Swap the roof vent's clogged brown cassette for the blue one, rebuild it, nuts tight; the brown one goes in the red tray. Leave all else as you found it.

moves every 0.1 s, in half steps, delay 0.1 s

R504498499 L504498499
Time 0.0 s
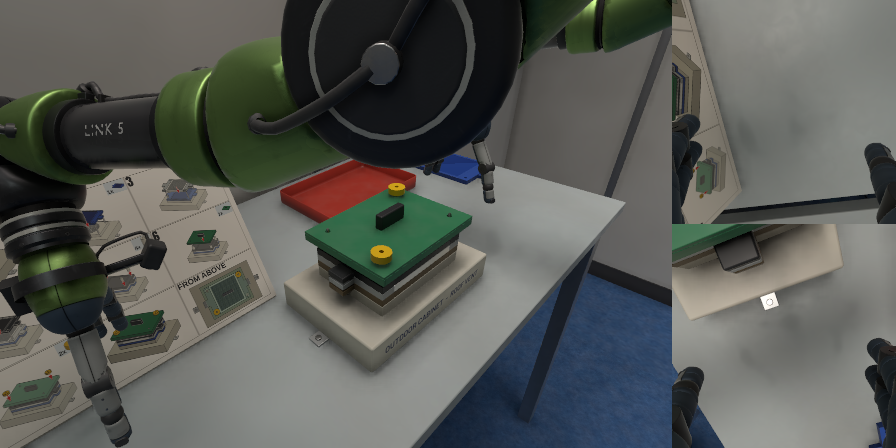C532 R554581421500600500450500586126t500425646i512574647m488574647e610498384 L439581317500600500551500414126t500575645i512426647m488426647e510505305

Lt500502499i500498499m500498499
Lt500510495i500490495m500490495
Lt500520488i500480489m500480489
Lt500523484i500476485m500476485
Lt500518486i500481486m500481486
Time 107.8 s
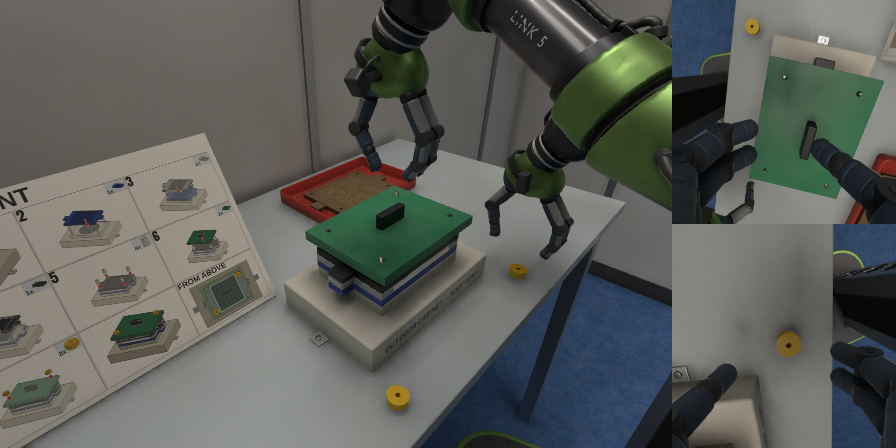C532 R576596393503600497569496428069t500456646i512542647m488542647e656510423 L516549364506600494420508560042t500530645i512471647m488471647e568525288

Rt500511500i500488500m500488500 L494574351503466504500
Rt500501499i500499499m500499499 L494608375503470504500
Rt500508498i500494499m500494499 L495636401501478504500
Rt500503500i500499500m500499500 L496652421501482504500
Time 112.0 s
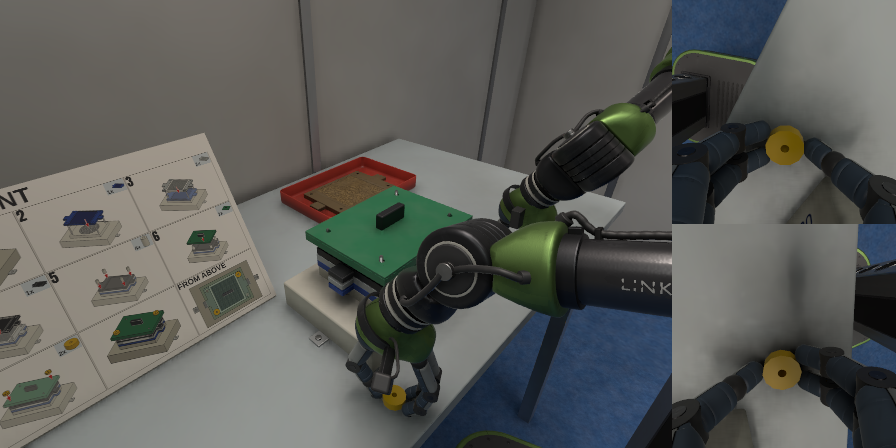C532 R576611392503600497569495428025t500475646i512517647m488517647e651513420 L514611330504600498407504536025t500524645i512481647m488483647e590519275

R502498498t500505498i500497498m500497498 L504496499t500501500i500505500m500501499
R500482498t500509497i500494497m500494497 L504478499t500496498i500503499m500504498
R494458501500498498500t500513496i500492497m500492497 L500454502500496498500t500491497i500505498m500506497
R475428509500494498500m500492497 L498414513500490498500t500487496i500507497m500508497
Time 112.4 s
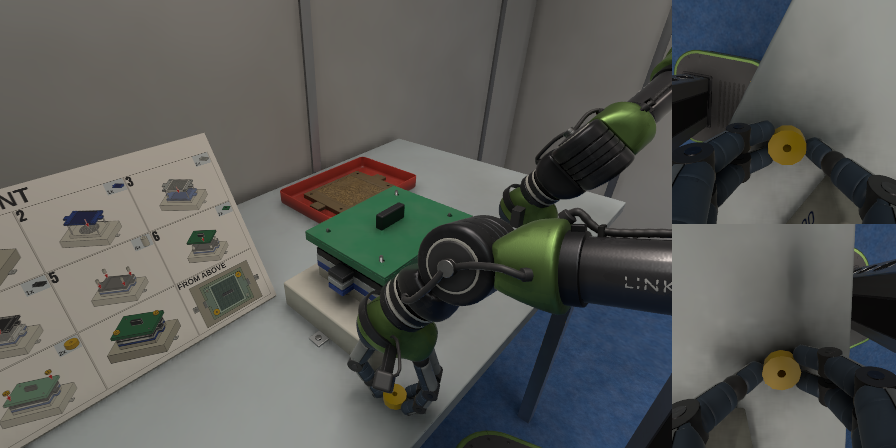C532 R576609392504600496569495428022t500477645i512516647m488516647e652513420 L515608330504600498407505536022t500524645i512484647m488485647e591518274

R454404514500488498500t500510497i500492497 L498384523500482500500m500508497
R434384520500484500500 L497358531500472500500i500508497m500509497
R421372524500480500500t500508498i500493498m500493498 L497346539500464500500
R415366527500478502500t500506498i500494498m500494498 L493346554500452500500
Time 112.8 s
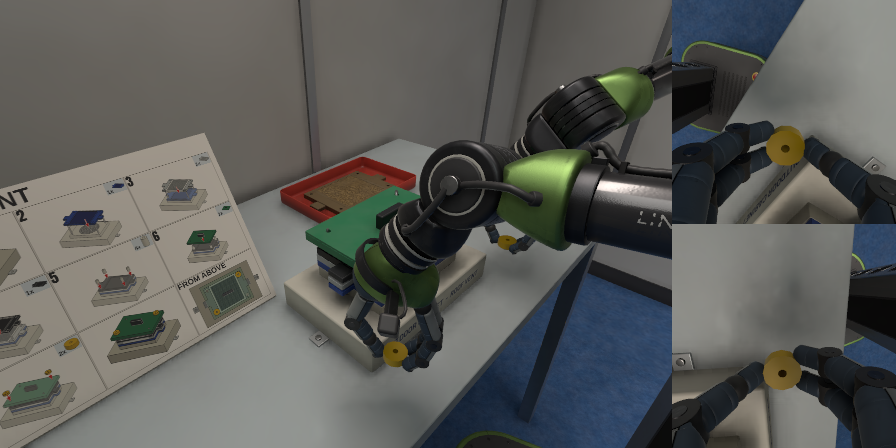C532 R569594394505600496573494432021t500477645i512516647m488516647e656512414 L515591333505600498404505526021t500522645i512484647m488485647e590517271

R412364530500478502500 L492358568500442500500
R404370533502476500500 L490394583500430500500
R397382537502474500500t500507498 L491432595500420498500
R379420542502468500500 L490470601500416498500
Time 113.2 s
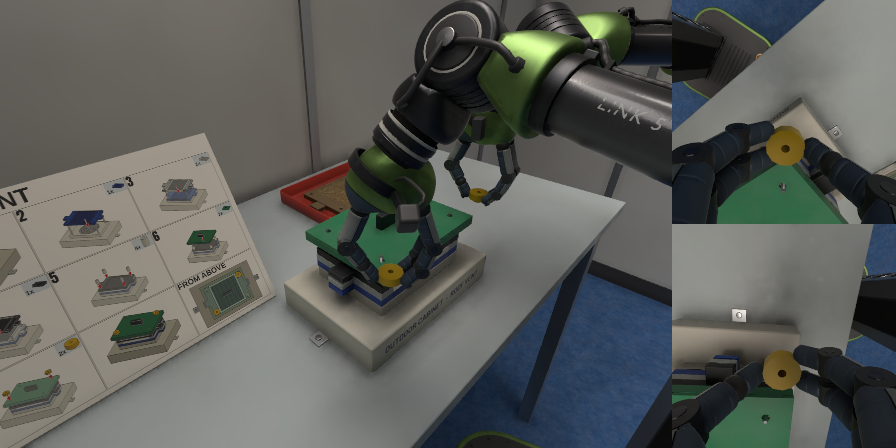C532 R552570399505600497582494444022t500477645i512516647m488516647e649517400 L513568346505600501401505488021t500522645i512484647m488485647e576522277

R368462544500464500500 L491494597500418498500
R364500545500464500500 L492520570500440498500
R372524543500468502500 L497536539500464498500
R404536531500476502500t500508498 L500534514
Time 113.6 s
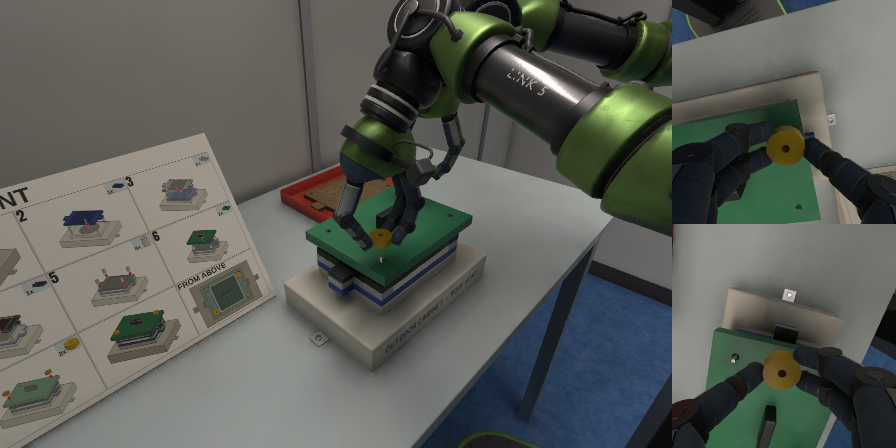C532 R530567406506600497592493461022t500477645i512516647m488516647e629524395 L511570359505600502412506453021t500522645i512484647m488485647e566525291

R442538518500484502500t500509497i500493497m500493497
R475528507t500510497i500492497m500492497
hold
hold
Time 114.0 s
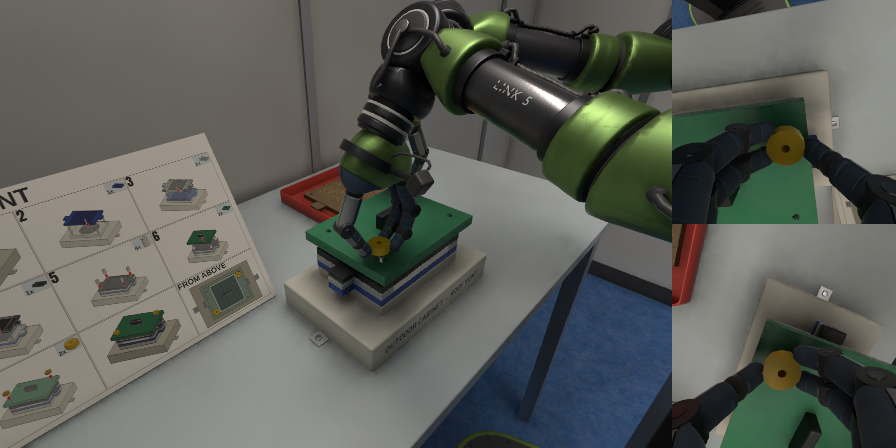C532 R523572409506600498594494467022t500477645i512516646m488515646e622525395 L512572359505600503413506450021t500522645i512484647m488485647e566525292

hold
Rt500507498i500494498m500495498 L500500500
hold
hold
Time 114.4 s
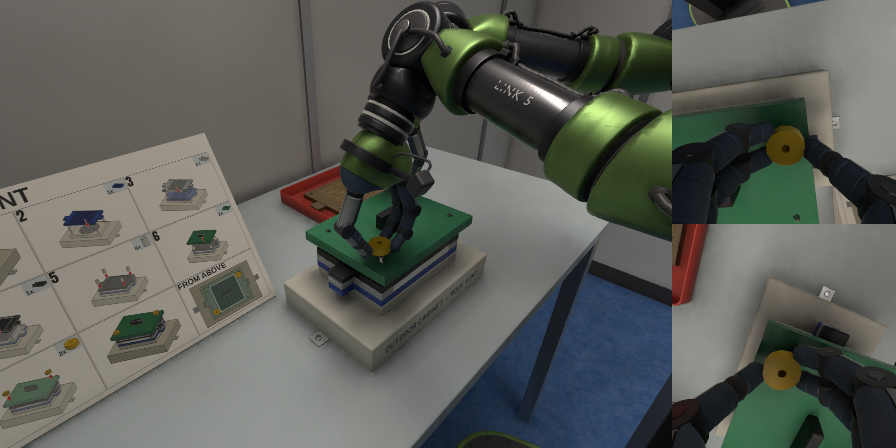C532 R523573409505600498594494467022t500477645i512516646m488516646e622525395 L511573360506600503413506451021t500522645i512484647m488485647e566525292

hold
R504498497
R504498497
hold
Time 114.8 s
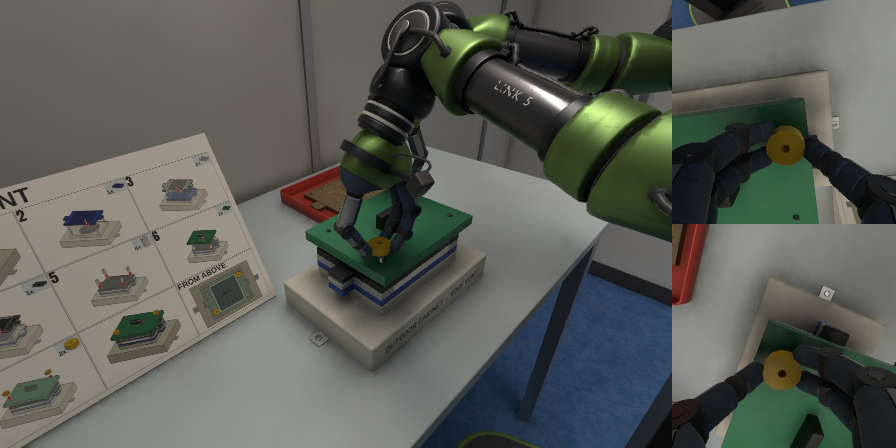C532 R523573409505600498594494467022t500477645i512516646m488516646e622525395 L512573359505600503413506451021t500522645i512484647m488485647e566525292

hold
hold
R506508497500500498500 L505506503
R509516494499500496500 L507514505
R509520494 L507518505
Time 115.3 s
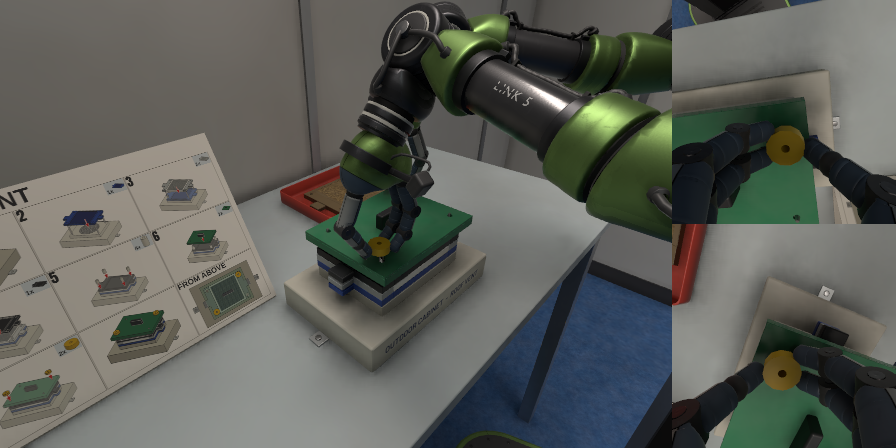C532 R523573408506600498594494467022t500477645i512516646m488516646e622525395 L512573360505600503413506451021t500522645i512484647m488485647e566525292

R506518497500504498500 L505518503500504500500
R502512500500520500500 L502512502500518500500
R502508500500540500500 L502508500502540500500
R502504498500564500500 L502502500502564500500
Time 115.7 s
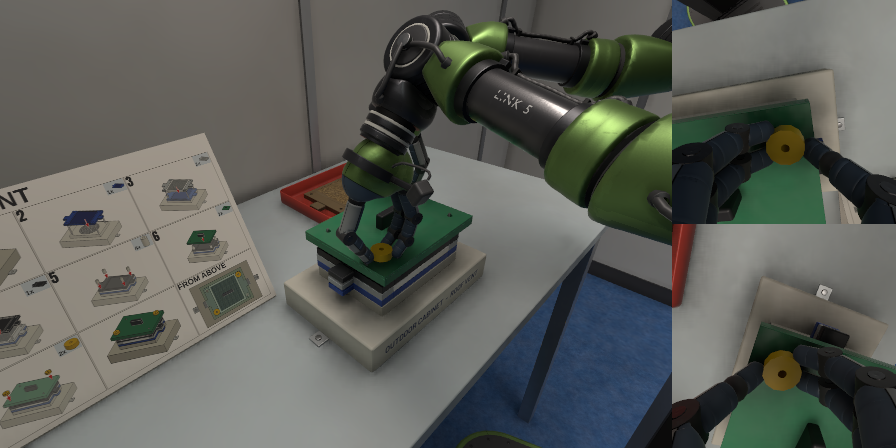C532 R524576408507600497591493459022t500477645i512516646m488516646e622525395 L512576360506600502409506458020t500522645i512483647m488486646e566525291

R502504498500582500500t500508498i500493498m500493498 L502502500502584500500
R500502498500594500500t500510498i500492498 L502502500500594500500
R500502500500600500500i500492497m500493498 L502502500500600502500
R500502500500602500500t500510497 L502502500500602502500
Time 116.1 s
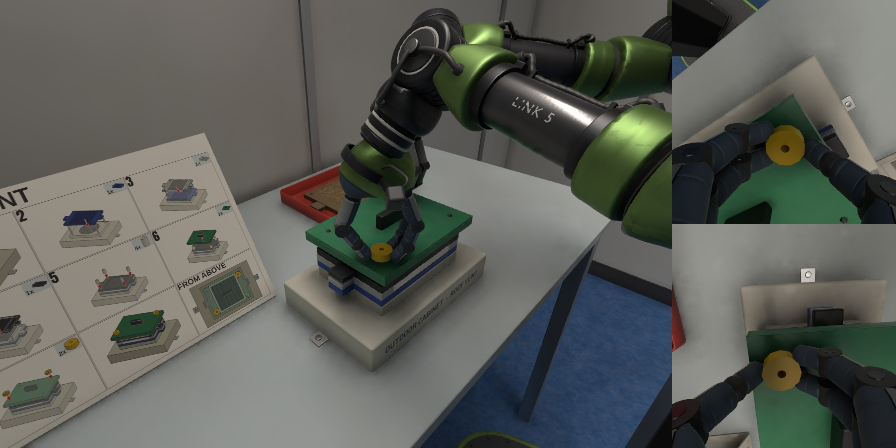C532 R524576408505600494562492422021t500477645i512515646m488515646e618525396 L512576360507600499400507505020t500522645i512483647m488486646e569524286

R500502500500602500500 L502502500502600502500
R500502500500594500500 L502502498502592502500
R500502500502580500500 L502500500502580502500
R502500500502554500500 L502498500502554500500
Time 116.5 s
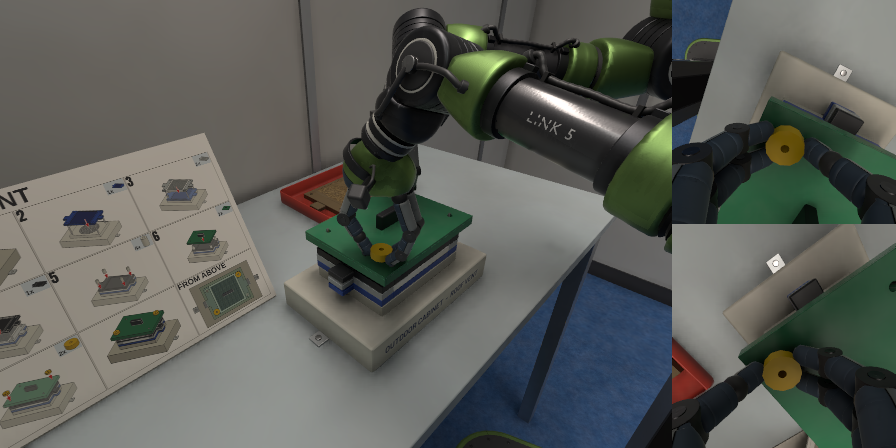C532 R523576408501600492514492401021t500477645i512516646m488515646e612525396 L513576360505600496416506554020t500522645i512483647m488485646e573523282

R502496500500530500500 L502496500500530500500
R502494500 L502494500i500509497m500508498
R502492500 L502492500
hold
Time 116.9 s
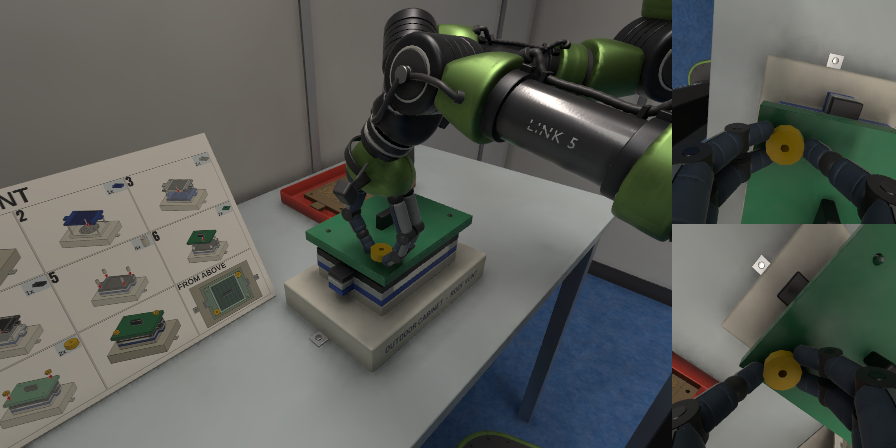C532 R523576408500600492502492400021t500477645i512516646m488516646e610525396 L513576360505600495424507564021t500522645i512483647m488485647e574523281

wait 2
R502498498t500507498i500493498m500494498 L502498500t500492498i500507497m500506498
R502502498t500502499i500498499m500498499 L502500500t500497499i500502499m500502499
Rt500499500i500501500m500501500 Lt500501500i500499500m500499500
R502500500500498500500t500498500i500502500m500502500 Lt500502500i500498500m500498500
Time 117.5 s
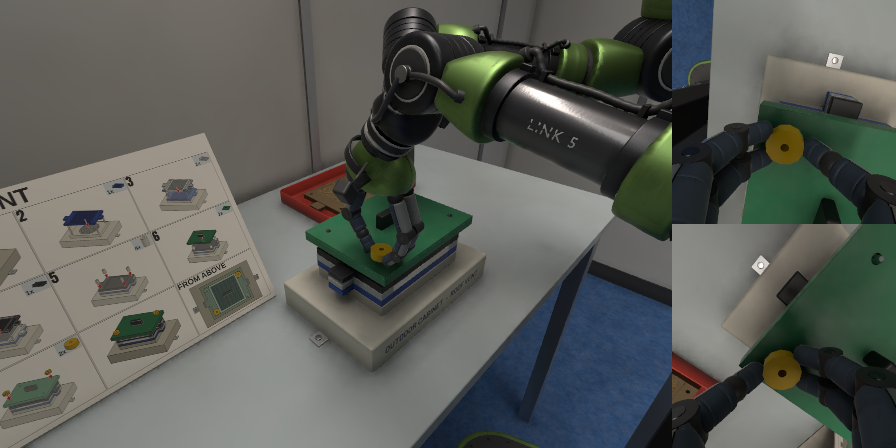C532 R523576408500600492501492400023t500476645i512516646m488516647e610525396 L513575360505600496424506565022t500523645i512482647m488484647e574523281

R504498497500492498500t500497500i500504500m500504500 L506498497500498500500t500503500i500497500m500497500
R507496495500482498500t500496500i500505500m500505500 L509496494500496498500t500504500i500496500m500496500
R512492488497470496500t500488500i500515500m500516500 L514492489497494496500t500512500i500487500m500484499
R518488485497458496500t500480501i500522500m500523500 L518488487497492494500t500519500i500480499m500477499
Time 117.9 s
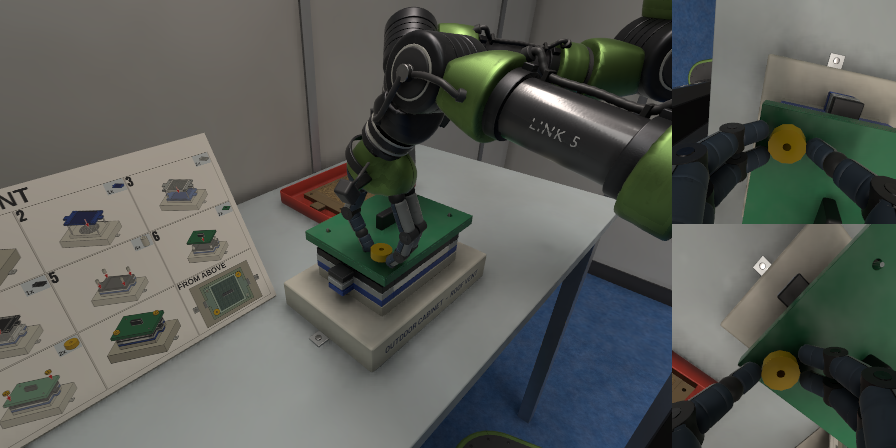C532 R524575407501600492509492401036t500470645i512523647m488523647e611525396 L513575359506600495423507563034t500529645i512477647m488478647e574523281

R523486480495448497500t500475501i500527500m500527500 L523488484497490492500t500525500i500474499m500473499
R525488479493440497500t500473501i500528500m500528500 L525488483495488493500t500527500i500473499m500472499
R524488477491436497500t500473500i500528500m500527500 L527490483495486493500t500527500i500473500m500472500
R524490477491434497500t500477498i500525500m500526499 L527490483495486493500t500524499i500477501m500477501
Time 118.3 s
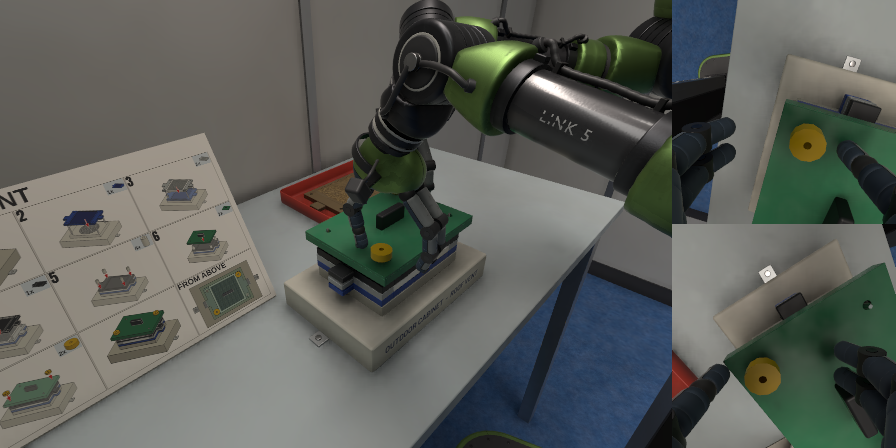C532 R527574404506599490535489407093t500442647i512552647m488552648e615525396 L517573357509599494420511559090t500556646i512449647m488449647e575523280

R523492480491438497500t500486498i500517499 L525492483495488493500t500515499m500486500
R525494481491446497500t500495500 L528494485495490493500t500506500i500489499m500490499
R542496486494462499500 L544496496
R561498489 L562498503
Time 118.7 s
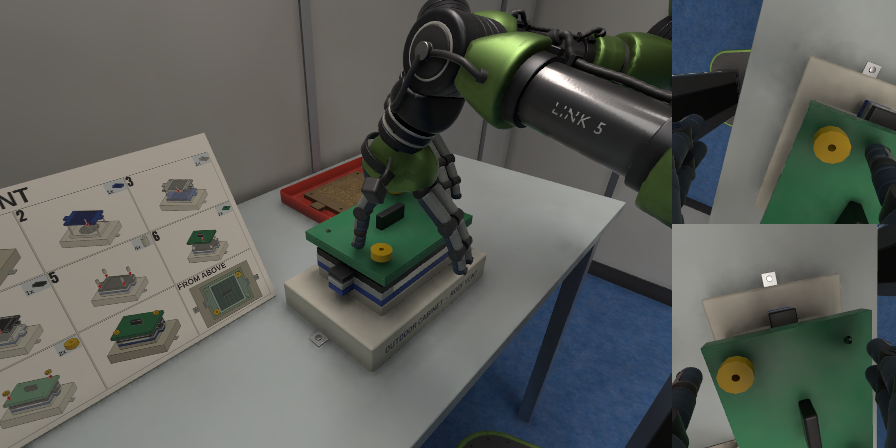C532 R532572401512599488565483426126t500424645i512574647m488574646e622525396 L522572355514599492417516553126t500575645i512427647m488427647e575522278

R566498482 L567498498500498498500
R556496472 L560498485
R530498454t500503501 L540498462
R502498443t500505501 L516498444
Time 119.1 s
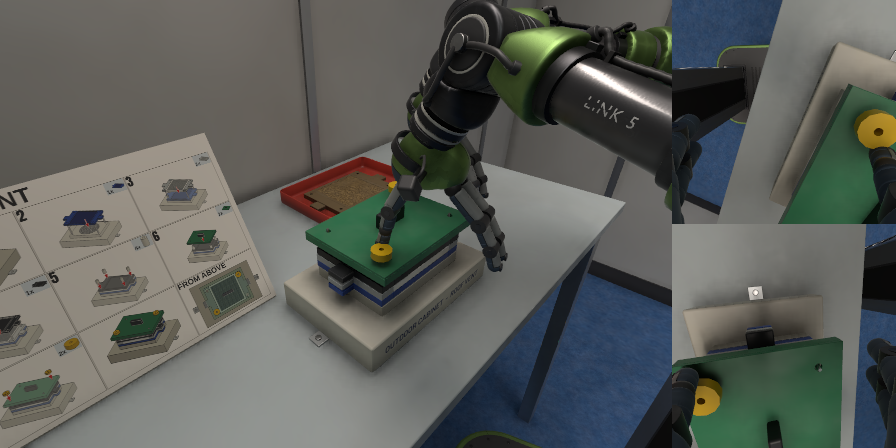C532 R541572398512599488568483428126t500422644i512574647m488574646e632523397 L531572354515599492416517552126t500578644i512426646m488426646e575521272

R472498444 L485498438t500496502
R445498455t500503501 L457500441t500497501
R433500477 L440504460
R438502507 L438506495t500505498
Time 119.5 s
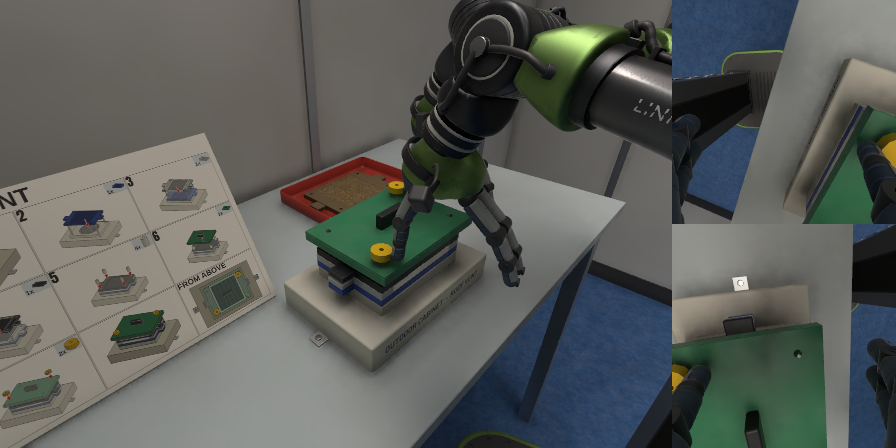C532 R538572391511599488567484427125t500431647i512574647m488574646e628524399 L530571346515599492417517554126t500569648i512426646m488426646e580519268

R466504539t500492497 L457504534t500507497
R498504557t500492497 L484502558t500505498
R533502557t500493497 L519500562t500504498
R559500544t500494498 L544498553
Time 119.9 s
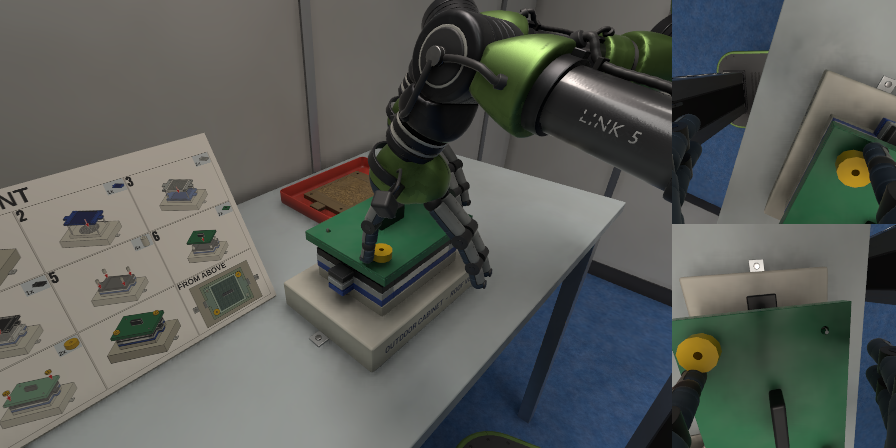C532 R531572395512599488569483429126t500425645i512574647m488574646e623525397 L522573350515598492416518551126t500576645i512426646m488426646e578521274

R566498515 L558496526
R554498484t500503502 L556496494
R525496457t500505502 L536496463t500497501
R496498444t500505502 L511498445t500496502
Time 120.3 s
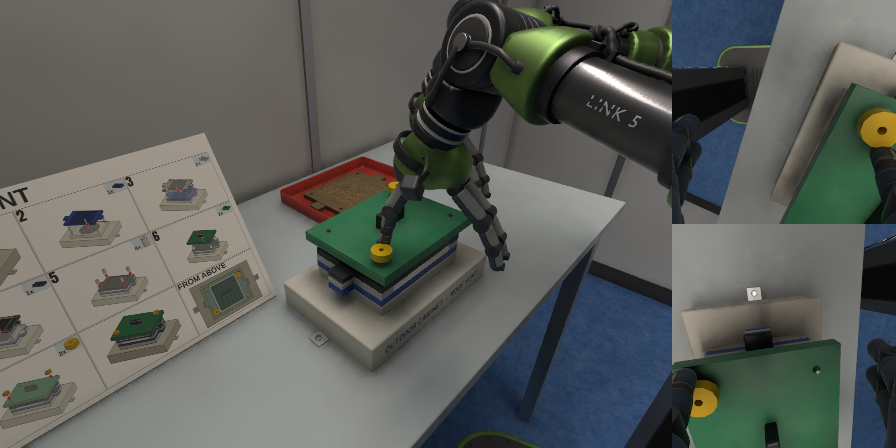C532 R541572398511599488568483429126t500421644i512574647m488574646e632523398 L532572354514599492416517552126t500578644i512426646m488426646e575521271

R466498447500500498500t500505502 L481500440
R444500457 L455502443t500497502
R432502482 L439506464
R441504511 L439506499t500505498
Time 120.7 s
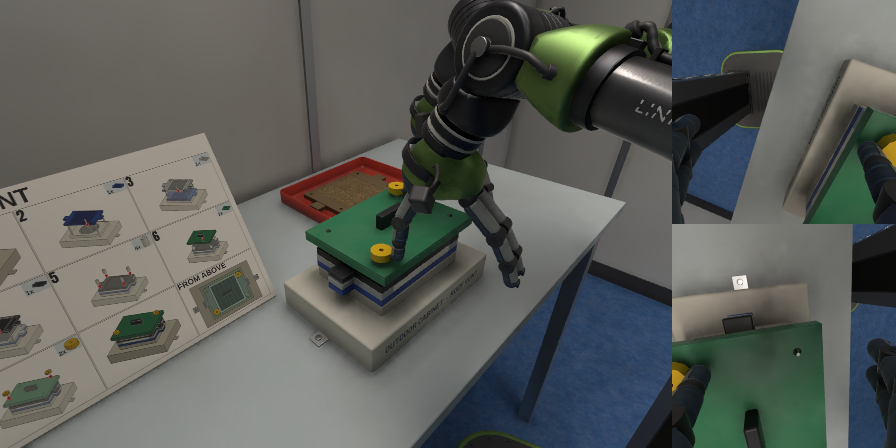C532 R538572391512599488567483427126t500431648i512574647m488574646e628524399 L530572346515599492417517553126t500569648i512426646m488426646e580519268

R467504540t500492497 L457504534t500508497
R498504557t500492497 L486504555t500508497
R533502557t500491497 L517500562t500508496
R557500547t500493497 L543498557
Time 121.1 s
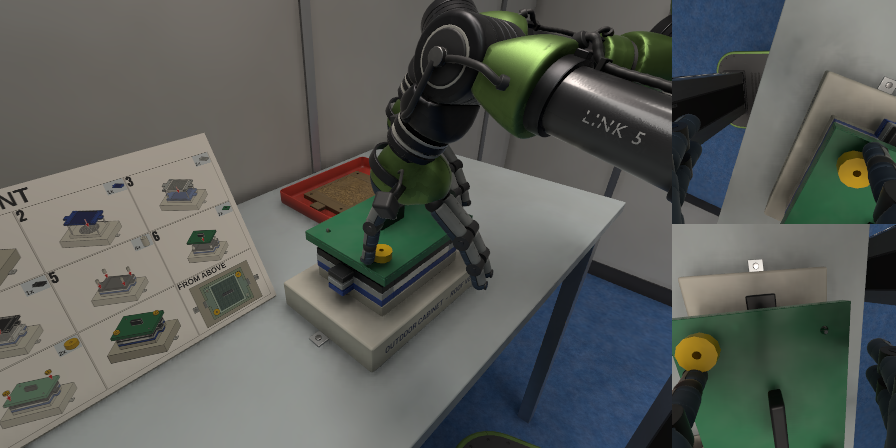C532 R531573396512598488569483430126t500422644i512574647m488574646e623524397 L523573351515598492416517551126t500579644i512426646m488426646e577522275

R566498519 L556496531
R556496486t500504501 L556496496t500497501
R529498458t500505502 L534496463t500497502
R496498444t500505502 L511498445t500496502
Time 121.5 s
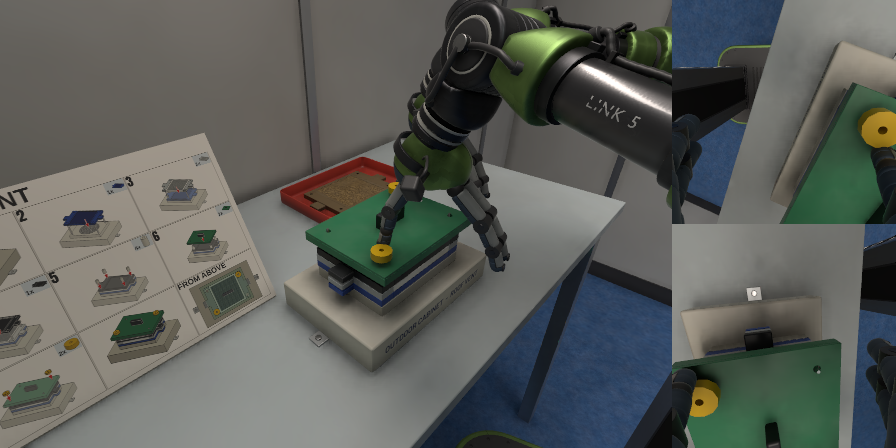C532 R541572398512599488568483429126t500421644i512574647m488574646e632523398 L532572354514599492416517552126t500579643i512426646m488426646e575521271

R466500447t500504502 L479500441
R444500457t500504502 L455502443t500496502
R431502480 L439506464
R439504511 L437508497t500505498
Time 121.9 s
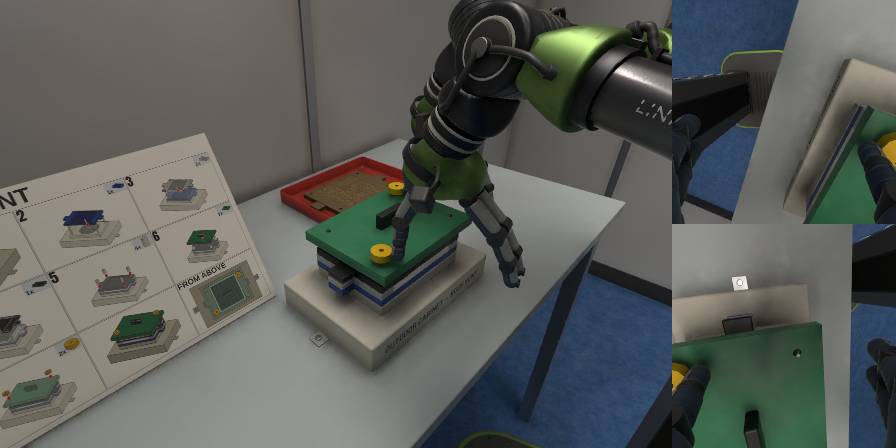C532 R537572391512599488567483428125t500432648i512574647m488574646e625524398 L529572346515599492417517553125t500568648i512426646m488426646e581519269

R467504540t500493497 L455504534t500508497
R498504557t500492497 L484502558t500508497
R533502557t500491497 L517498564t500507497
R557500547t500493497 L543496557t500505498
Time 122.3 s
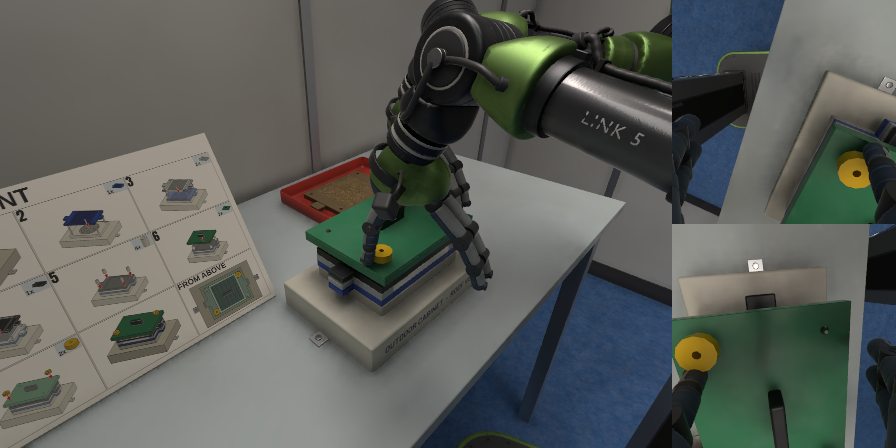C532 R531573396512598488569483430126t500422644i512574647m488574646e623524397 L523573351515598492416518551126t500578644i512426646m488426646e577522275

R566498519 L556496529
R556498486t500504501 L556496496t500498501
R527496459t500505502 L534496463t500496501
R496498444t500505502 L509498446t500495502
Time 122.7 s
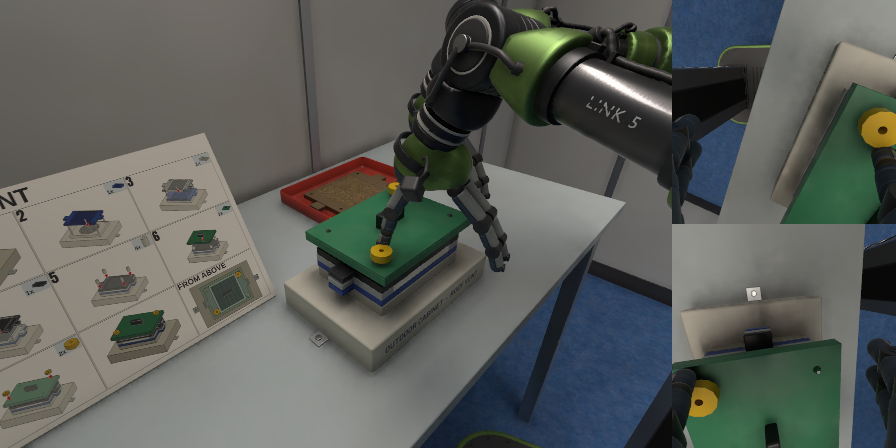C532 R541573398512599488568483429126t500421643i512574647m488574646e632523398 L532572354514599491416517552126t500579644i512426646m488426646e575521271

R466498447t500505502 L479502441t500495502
R444500457t500504502 L456504445
R432502482 L439506464
R441504511t500496499 L439506499
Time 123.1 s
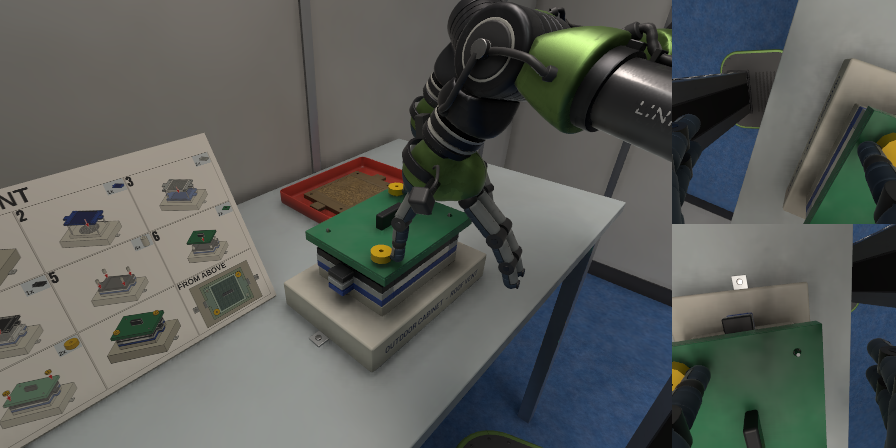C532 R536572390512599488567483428125t500432648i512574647m488574646e625524398 L529572346515599492417517553125t500568648i512426646m488426646e581519269

R467504540t500492498 L457504534t500508497
R498504559t500492497 L484502558t500508497
R533502557t500493497 L516498564t500508497
R557500545 L543496557t500505498
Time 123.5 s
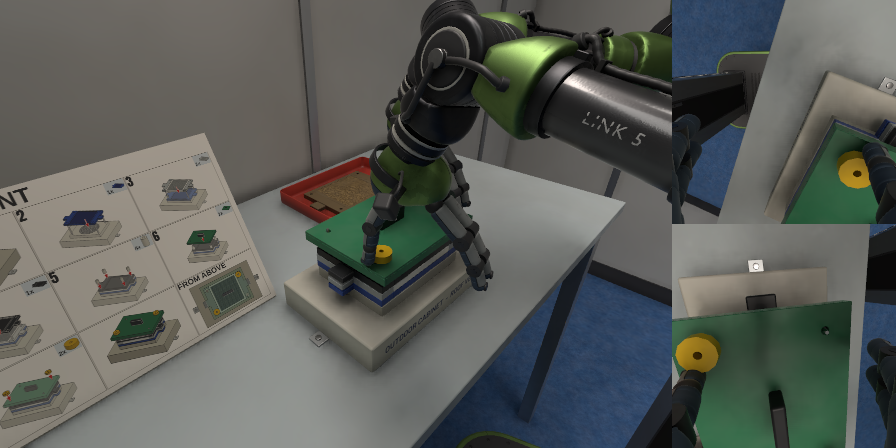C532 R531573396512598488569483429126t500422644i512574647m488574646e623524397 L523573351515598492416517551126t500578644i512426646m488426646e577522275

R566498517 L556496529
R556496486t500504502 L556496496t500498501
R529498458t500505502 L534498465t500497501
R496498444t500505502 L511498445t500496502
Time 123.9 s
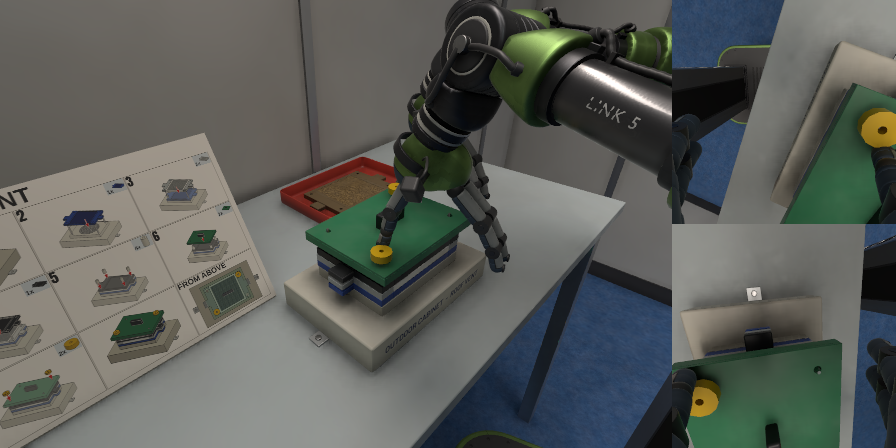C532 R541573398512599488568483429126t500421644i512574647m488574646e632523398 L532572354514599492416517552126t500580643i512426646m488426646e575521271

R466500447t500505502 L479500441t500495502
R444500457t500505502 L456502445t500496502
R431502480 L439506464
R439504509t500496498 L437508497
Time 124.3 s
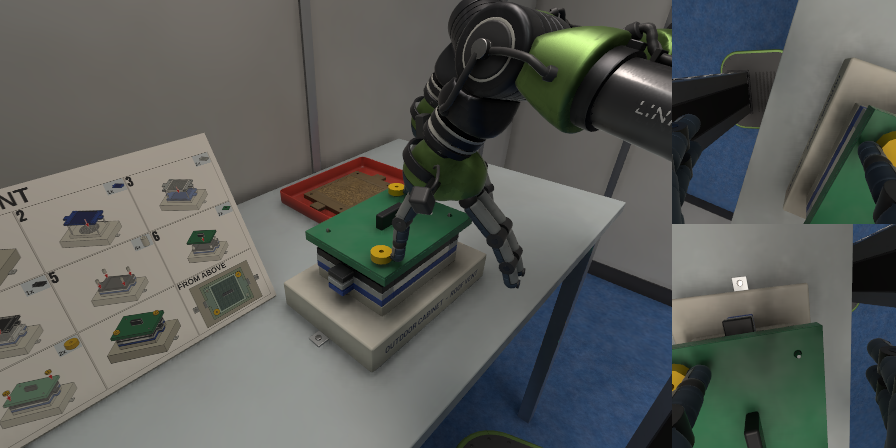C532 R537573391512599488567483427124t500433648i512574647m488574646e625524398 L529572346515599492417517553125t500568648i512426646m488426646e581519269

R464502539t500492497 L455504532t500507497
R494504558t500491497 L478502557t500508496
R505502564t500492497 L489498565t500508496
R507502562t500492497 L490498561t500507497
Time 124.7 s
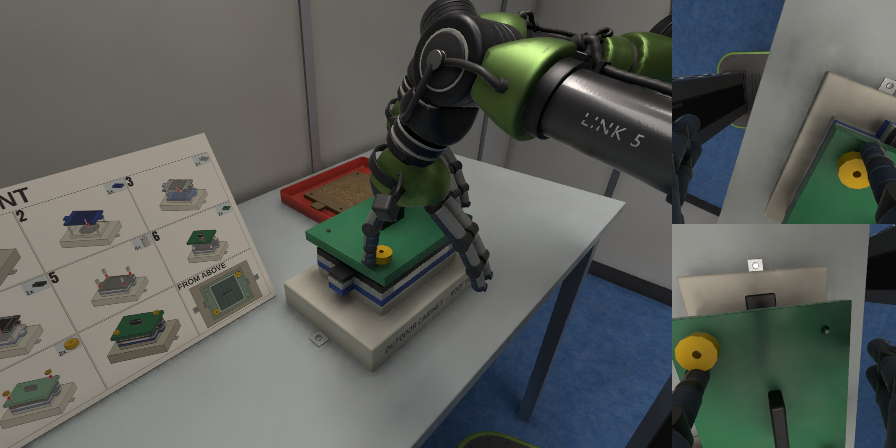C532 R530573396512598487569482430126t500426646i512574647m488574646e622525396 L522573350516598492416518551126t500576645i512426646m488426646e577522275

R506500548t500495498 L491496542
Rt500499500 Lt500499501
R497498505t500502501 Lt500497502
Rt500503501
